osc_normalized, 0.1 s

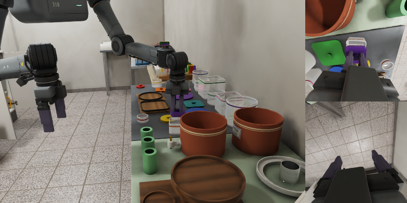R 290 -350 186, 0 0 -100, 42 -91 0, 94. L 560 60 110, 0 0 -100, -98 -19 0, 20. Base. Camera 873 -836 488, -41 85 -34, 91 42 -4

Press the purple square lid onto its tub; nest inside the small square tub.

[0.000, 0.000, 0.000, 0.000, 0.000, 0.000, -1.00, 0.000, 0.003, -0.016, 0.000, 0.000, -0.021, 0.69, 0.000, 0.000, 0.000]
